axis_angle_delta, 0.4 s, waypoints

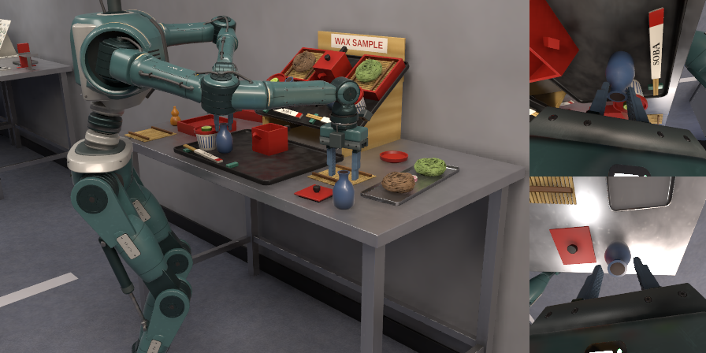R 597 -360 93, 0 1 -100, 77 -64 -1, 54. L 314 154 98, -4 41 -91, -100 -10 0, 31. Base. Camera 272 -1805 606, 8 94 -33, 99 -10 -3

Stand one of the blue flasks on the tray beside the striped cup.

right position: 0.0 0.0 -0.9; rotation: -0.15 -0.98 0.15 0.1; gripper: 2.6
left position: 0.0 0.0 -0.7; rotation: -0.74 -0.27 -0.61 0.1; gripper: 4.4
base: 0.0 0.0 0.0
